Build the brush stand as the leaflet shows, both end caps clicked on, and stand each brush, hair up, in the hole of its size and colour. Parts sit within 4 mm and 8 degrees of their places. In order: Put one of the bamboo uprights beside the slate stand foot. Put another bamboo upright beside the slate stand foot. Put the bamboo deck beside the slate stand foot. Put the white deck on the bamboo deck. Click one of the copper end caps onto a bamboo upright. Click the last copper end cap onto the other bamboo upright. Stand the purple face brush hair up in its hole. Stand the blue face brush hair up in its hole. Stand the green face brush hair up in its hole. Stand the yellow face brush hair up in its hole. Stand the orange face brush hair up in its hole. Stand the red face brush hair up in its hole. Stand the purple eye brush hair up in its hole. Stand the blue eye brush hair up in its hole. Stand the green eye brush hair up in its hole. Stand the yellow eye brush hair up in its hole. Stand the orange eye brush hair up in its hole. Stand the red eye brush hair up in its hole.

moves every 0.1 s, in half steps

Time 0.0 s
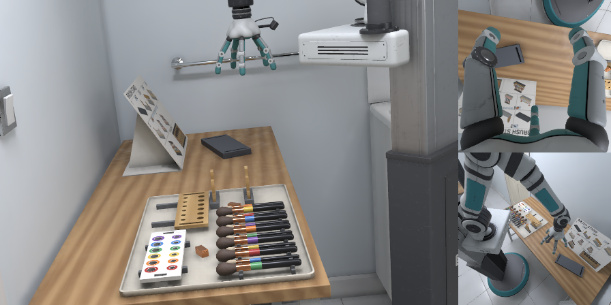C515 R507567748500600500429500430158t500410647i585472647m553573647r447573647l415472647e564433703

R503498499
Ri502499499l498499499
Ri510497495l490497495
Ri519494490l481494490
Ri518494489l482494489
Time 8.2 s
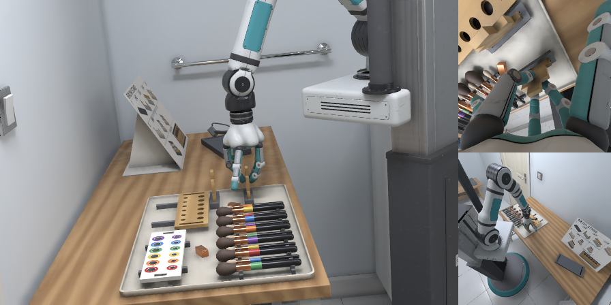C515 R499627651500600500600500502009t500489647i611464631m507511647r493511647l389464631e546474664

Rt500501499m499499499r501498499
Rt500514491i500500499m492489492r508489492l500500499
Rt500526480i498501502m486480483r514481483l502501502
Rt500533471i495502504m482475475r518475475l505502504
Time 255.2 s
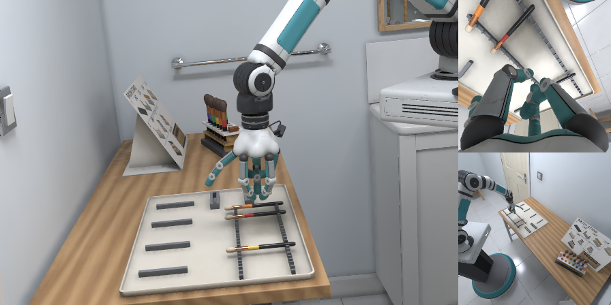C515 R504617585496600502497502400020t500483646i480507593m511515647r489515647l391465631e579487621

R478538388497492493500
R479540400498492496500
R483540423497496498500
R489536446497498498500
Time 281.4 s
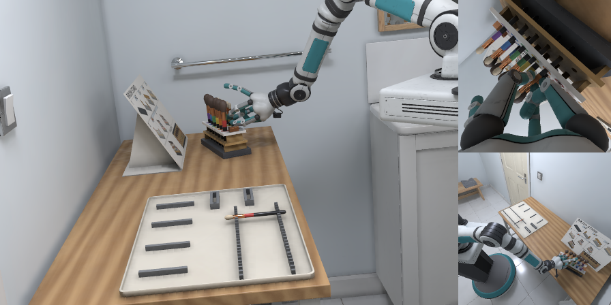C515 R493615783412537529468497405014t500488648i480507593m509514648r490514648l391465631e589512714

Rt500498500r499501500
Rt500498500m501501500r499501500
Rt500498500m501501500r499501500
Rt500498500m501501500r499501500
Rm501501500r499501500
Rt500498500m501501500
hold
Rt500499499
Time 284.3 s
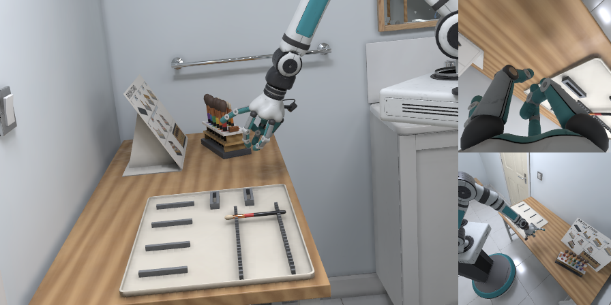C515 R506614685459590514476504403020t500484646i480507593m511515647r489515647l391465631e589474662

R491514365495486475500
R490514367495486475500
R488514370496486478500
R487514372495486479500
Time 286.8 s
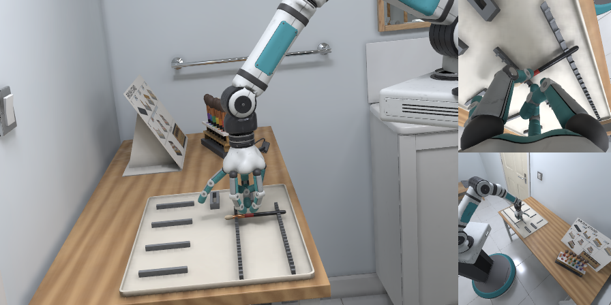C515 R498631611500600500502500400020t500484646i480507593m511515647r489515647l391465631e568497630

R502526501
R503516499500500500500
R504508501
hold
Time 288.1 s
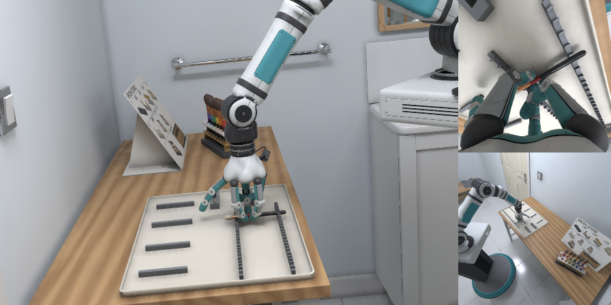C515 R498637611500600500502500400013t500489647i480507593m510513647r491513647l391465631e566500629

Rm499499500
Rt500503499
Rt500503499r501498500
Rm499498500
hold
Rt500503499
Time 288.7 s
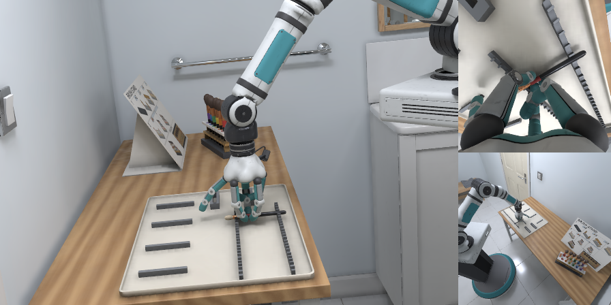C515 R498637611500600500502500400012t500490647i480507593m509513648r491513648l391465631e566500629

R502492501
R502482501
R502470508501500503500
R504462519501502506500
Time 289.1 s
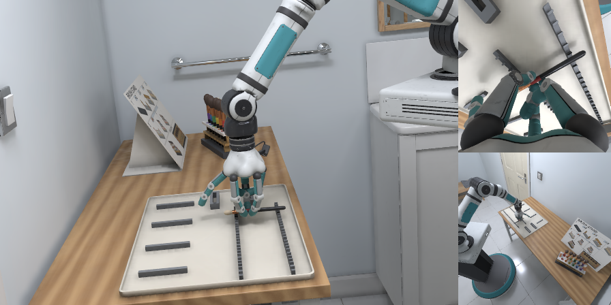C515 R498633612499600500502500400012t500490648i480507593m509513648r491513648l391465631e567497630

R506456541503502509500
R509458564503502514500
R509462589504504519500
R509468606505504525500
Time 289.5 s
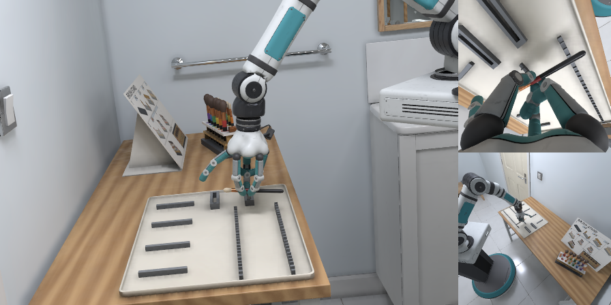C515 R499624627487599503499502400012t500490648i480507593m509513648r491513648l391465631e573487637

R511472614505504528500
R513472616504506529500
R511472614502508528500
R511474614502508528500
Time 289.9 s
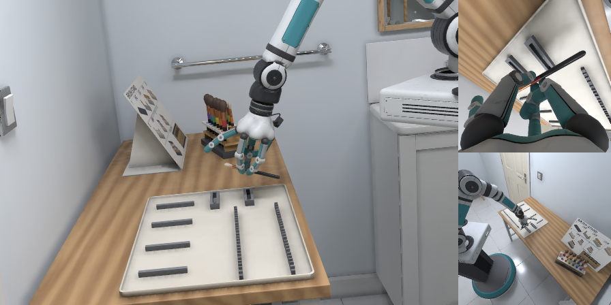C515 R500619652466594505494503400012t500490648i480507593m509513648r491513648l391465631e581479648

R511474617501508530500
R511472617500508529500
R510470619500508529500
R509470621501508530500
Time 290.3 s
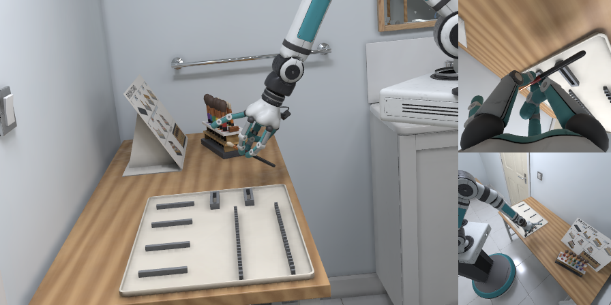C515 R501614674449586507488501401012t500490648i480507593m509513648r491513648l391465631e587475659

R508470622500508532500
R509472621500508532500
R510474619500508532500
R510474619502508533500
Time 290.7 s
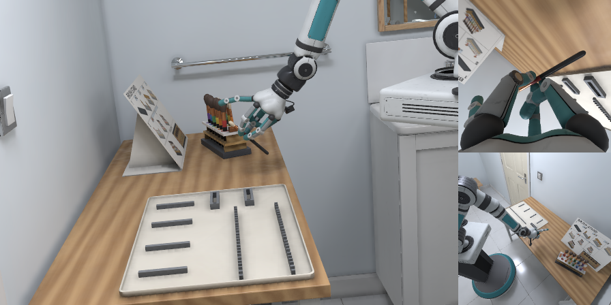C515 R502608703429570510482496402012t500490648i480507593m509513648r491513648l391465631e591475672

R511474617502508533500
R511474617502506533500
R511474617503504534500
R510474616502502536500
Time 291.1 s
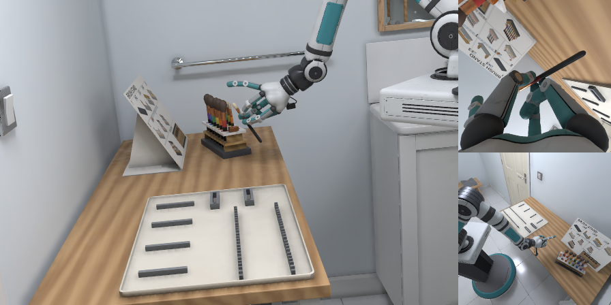C515 R503602728415551513480493402012t500490648i480507593m509513648r491513648l391465631e593480686

R510474616504500537500
R510476616507498536500
R511476617508494537500
R510476616510492538500
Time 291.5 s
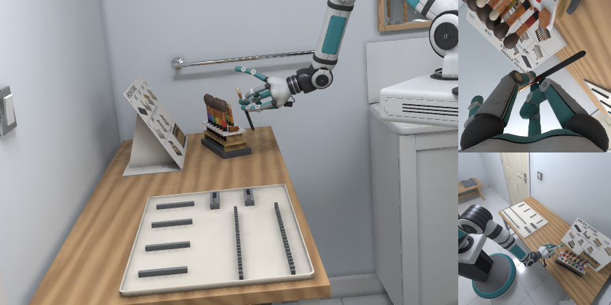C515 R504596754404525512486492401012t500490648i480507593m509513648r491513648l391465631e596490703

R507480609511490537500
R501486598513490534500
R491496576513492526500
R481504552509494518500
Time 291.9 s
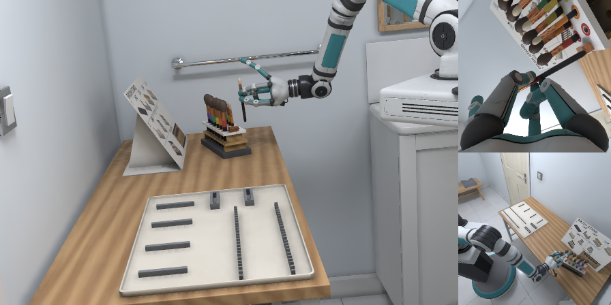C515 R502594773400503506494499400012t500490648i480507593m509513648r491513648l391465631e597507717

R475512526505498511500
R472516510
R477514501
R486508500
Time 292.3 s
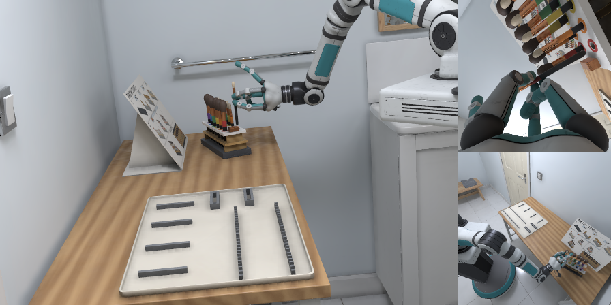C515 R497597775400500505495500400012t500490648i480507593m509513648r491513648l391465631e594516719

hold
hold
R501498498
hold
hold
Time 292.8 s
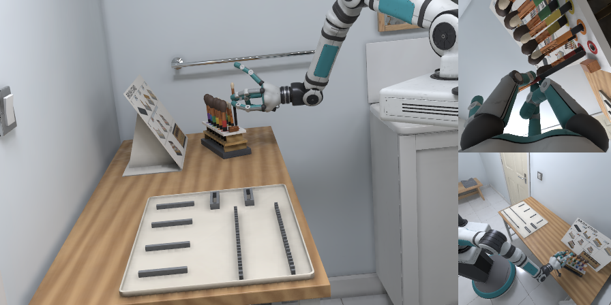C515 R496597775400500506494500400012t500490648i480507593m509513648r491513648l391465631e593517719

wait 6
R503502499
R503508499502500501500
R503514499
R503518499
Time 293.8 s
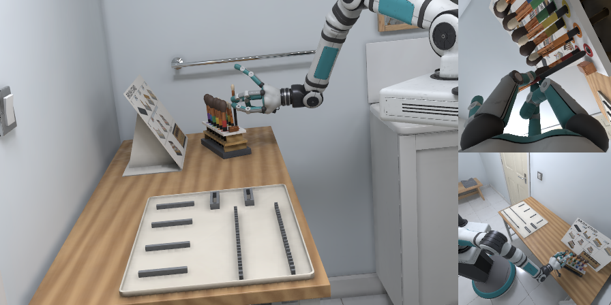C515 R496599775400500506494501400012t500490648i480507593m509513648r491513648l391465631e593518720

R503524499
R502532501501500498500
R502534501500500493500
R501534498498500482500
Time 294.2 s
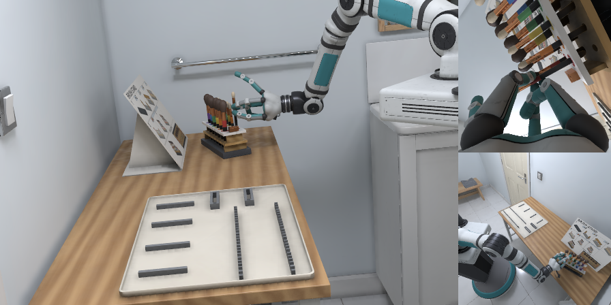C515 R496605775400501505495501400012t500490648i480507593m509513648r491513648l391465631e592523721

R499528497499500463500
R498522499498500447500
R498516499498500447500
R500510500498500457500
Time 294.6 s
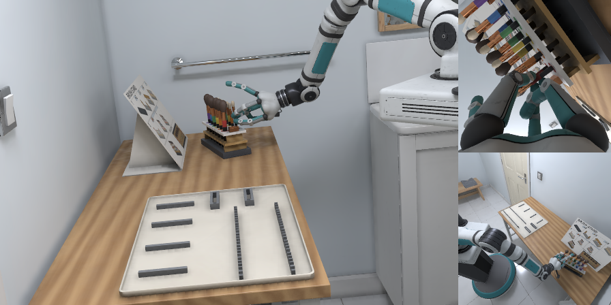C515 R496612775405529505495501400012t500490648i480507593m509513648r491513648l391465631e592514718

R501504498498500474500
hold
R503498499
hold
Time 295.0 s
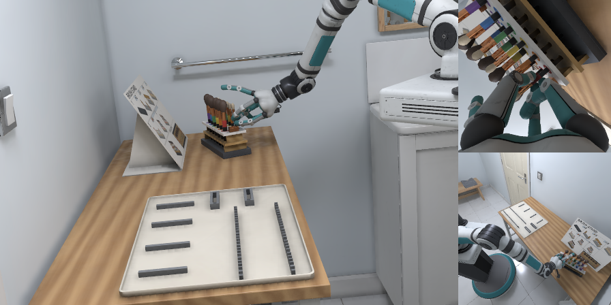C515 R496614775410544505495501400011t500491647i480507593m509513648r491513648l391465631e592511716

Rt500498500m502501500r498501500
hold
Rt500498500
Rt500498500m501501500r499501500
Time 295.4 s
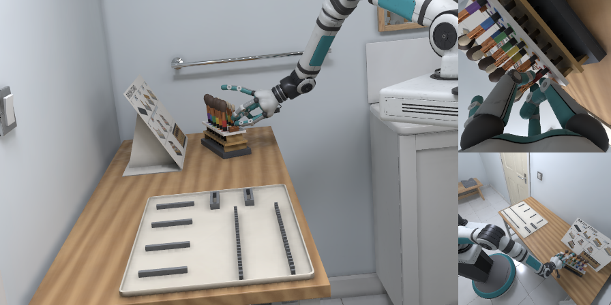C515 R496614775410544505495501400015t500489647i480507593m510514648r490514648l391465631e592511716

Rt500498500m501502500r499502500
Rt500498500
Rt500498500
Rt500498500
Rt500498500
Rt500498500
hold
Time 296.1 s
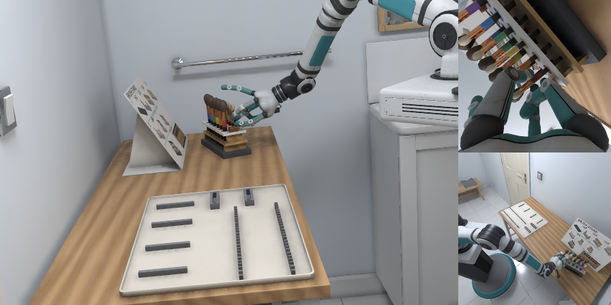C515 R496614775410544505495501400020t500485647i480507593m511515648r489516648l391465631e592511716

Rt500499499m500500499
hold
Rr501499498l497499498
R508496498
R516494499
R528488498
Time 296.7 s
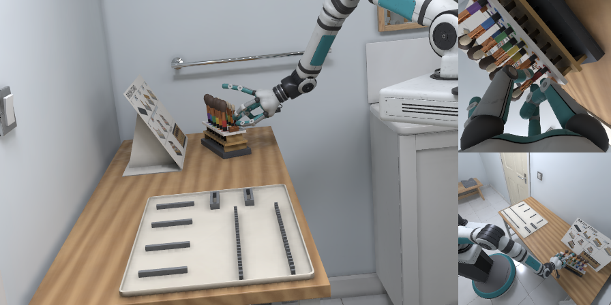C515 R497614775410544505495501400019t500484646i480507593m511515647r489514646l388464629e593510716

R541482497
R553472498
R561464496
R568454496
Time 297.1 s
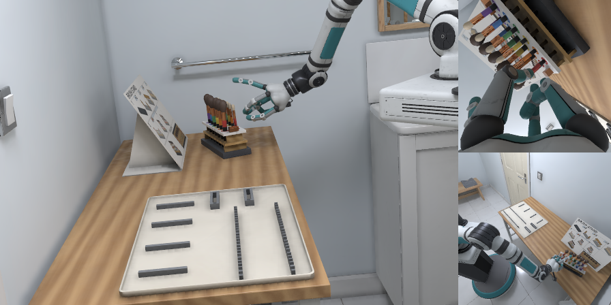C515 R506610775410544505495501400019t500484646i480507593m511515647r489514646l388464629e599503715

R571448493
R572444494
R571444496
R571442496
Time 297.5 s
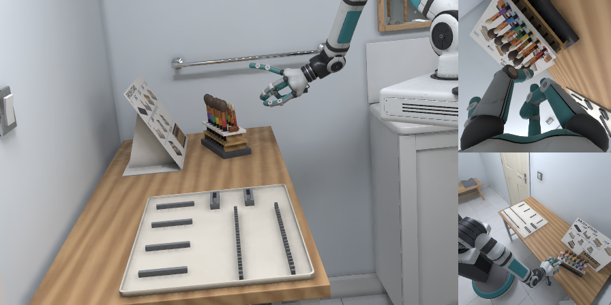C515 R523597774410544505495501400020t500483646i480507593m511515647r489514646l388464629e608492712

R571442496
R564448495
R554458496
R539470496
